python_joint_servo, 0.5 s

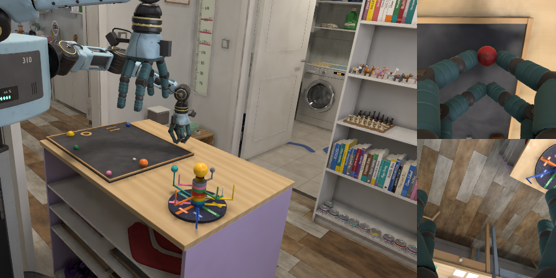R joints 128 4 -124 43 -43 100 121, 563 -93 1218, 0 0 -100, 0 100 0, 112, tips 19 -66 131, 19 66 131, -19 66 131, -19 -66 131. L joints 50 84 -72 72 -87 68 -40, 385 601 848, -1 0 -100, 90 -44 -1, 14, tips 18 15 130, 19 -15 130, -19 -6 128, -19 7 128. Torso joints 723. Base. Camera 889 -736 1400, -25 90 -35, 95 30 9
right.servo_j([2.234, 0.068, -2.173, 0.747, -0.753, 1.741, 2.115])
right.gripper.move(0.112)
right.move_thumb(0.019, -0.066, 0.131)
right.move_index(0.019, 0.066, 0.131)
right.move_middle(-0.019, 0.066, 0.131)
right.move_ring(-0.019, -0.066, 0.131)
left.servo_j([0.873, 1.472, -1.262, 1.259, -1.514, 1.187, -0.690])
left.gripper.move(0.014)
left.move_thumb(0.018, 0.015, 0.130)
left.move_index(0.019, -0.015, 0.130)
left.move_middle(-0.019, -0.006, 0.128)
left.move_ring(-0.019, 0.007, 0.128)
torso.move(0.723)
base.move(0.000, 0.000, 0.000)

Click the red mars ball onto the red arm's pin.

left.servo_j([1.053, 1.340, -1.314, 1.353, -1.628, 1.308, 0.267])
left.gripper.move(0.000)
left.move_thumb(0.018, 0.008, 0.128)
left.move_index(0.019, -0.003, 0.126)
left.move_middle(-0.019, -0.003, 0.126)
left.move_ring(-0.019, 0.003, 0.126)
